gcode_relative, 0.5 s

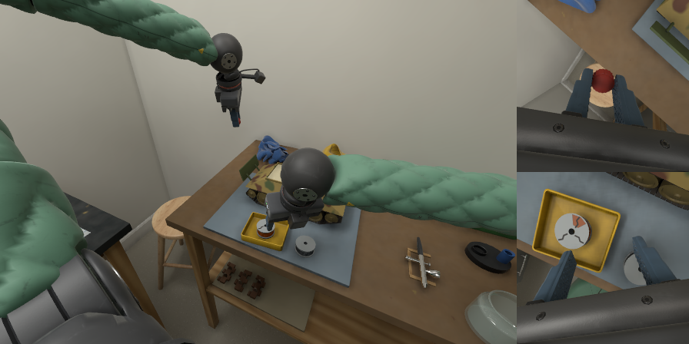R 469 247 77, 23 28 -93, 76 -65 -1, 68. L 628 545 222, 30 16 -94, -76 -55 -34, 25. Camera 129 61 481, 65 51 -56, 62 -79 0

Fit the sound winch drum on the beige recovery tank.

T1 G91 G1 X9.2 Y-51.6 Z-8.0 A-0.4 B0.0 C-3.0 S68.2
T2 G91 G1 X-0.5 Y0.7 Z0.0 A0.0 B0.0 C0.0 S0.0
